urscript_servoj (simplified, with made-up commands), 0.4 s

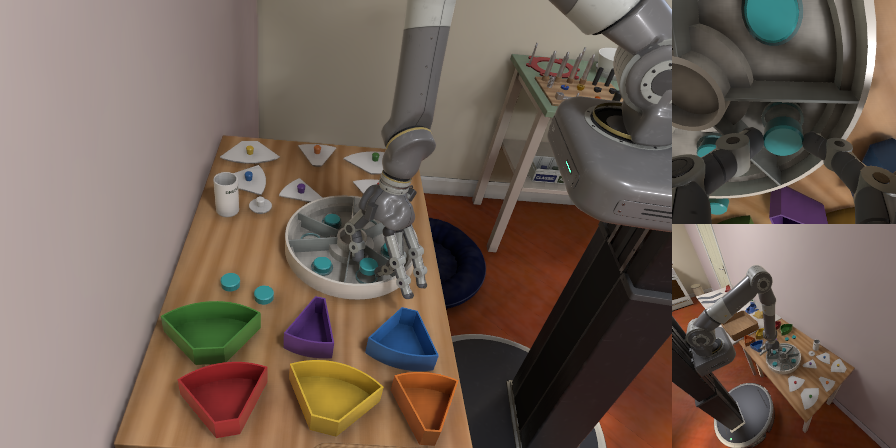R joints 10 54 8 128 -33 -10 -112, 452 43 57, 11 20 -97, -82 58 2, 36, tips 0 -32 176, 30 113 166, 0 28 178, -30 117 164. Torso joints 917. Camera 493 829 812, 4 -76 -65, -99 -13 9
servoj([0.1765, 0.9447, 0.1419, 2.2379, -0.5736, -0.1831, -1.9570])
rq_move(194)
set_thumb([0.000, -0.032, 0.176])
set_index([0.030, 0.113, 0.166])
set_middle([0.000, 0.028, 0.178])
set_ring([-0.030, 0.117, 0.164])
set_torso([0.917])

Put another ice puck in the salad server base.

servoj([0.1625, 0.9709, 0.1264, 2.2237, -0.5646, -0.2042, -1.9530])
rq_move(189)
set_thumb([0.000, -0.034, 0.176])
set_index([0.030, 0.112, 0.166])
set_middle([0.000, 0.030, 0.178])
set_ring([-0.030, 0.118, 0.164])
